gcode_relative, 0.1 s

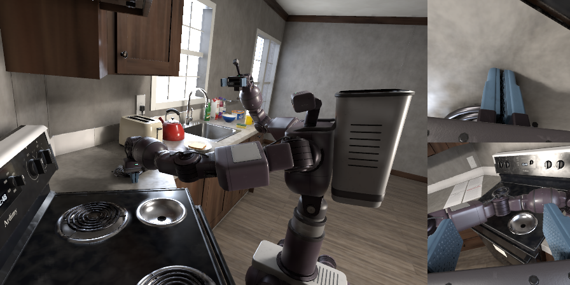R 523 -59 1406, 1 100 -7, 99 -2 -14, 94. L 793 312 926, 0 0 -100, 49 87 0, 3. Camera 15 1095 1475, 42 -86 -30, -88 -47 11

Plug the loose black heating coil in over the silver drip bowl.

T2 G91 G1 X0.2 Y0.0 Z12.0 A0.0 B0.0 C0.0 S0.1
